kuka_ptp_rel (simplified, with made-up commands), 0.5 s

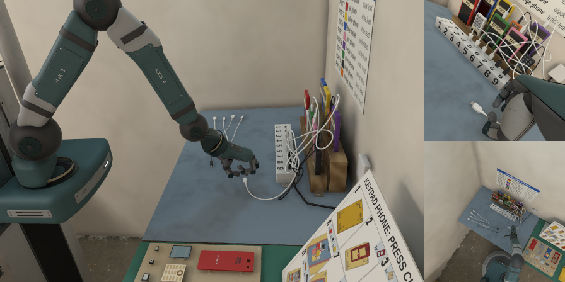R joints -19 33 126 -18 10, 527 187 34, 1 12 -99, 98 19 3, 4, tips 18 33 106, 18 61 108, 7 43 74. Torso joints 624. Base. Camera 611 -655 606, -17 87 -46, 99 13 -11

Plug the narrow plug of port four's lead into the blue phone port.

PTP_REL {A1 0.41, A2 0.05, A3 0.07, A4 0.64, A5 2.06}
GRIP(8.7)
SET_thumb({thumb_x 0.0, thumb_y -5.7, thumb_z 0.7})
SET_index({index_x 0.5, index_y 5.3, index_z -0.3})
